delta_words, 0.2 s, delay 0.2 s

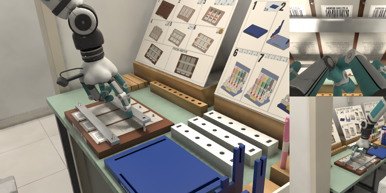R -138 333 733, 9 99 6, 39 -9 92, 101, tips 0 29 98, -17 5 112, 48 68 148, -37 51 152, -83 -26 146. Base. Camera 392, -3 39 92, 100 9 0

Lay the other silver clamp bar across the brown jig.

R left 1 away 1 tipaway 1 tipleft 1 close 15t500499502i499501497m494505500r512486499l496505499 B500500500
